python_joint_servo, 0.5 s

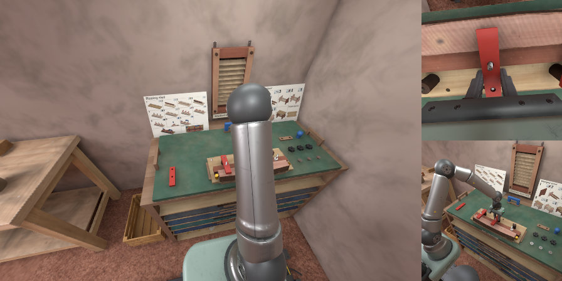R joints -5 32 -35 111 26 44 136, 478 -185 101, 0 0 -100, 1 100 0, 29. Torso joints 572. Base. Camera 14 135 719, 71 -14 -69, -19 -98 0
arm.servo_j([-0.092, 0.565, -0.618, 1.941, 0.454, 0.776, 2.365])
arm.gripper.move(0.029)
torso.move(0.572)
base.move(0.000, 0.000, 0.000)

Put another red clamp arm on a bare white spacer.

arm.servo_j([-0.084, 0.575, -0.609, 1.944, 0.464, 0.765, 2.356])
arm.gripper.move(0.046)
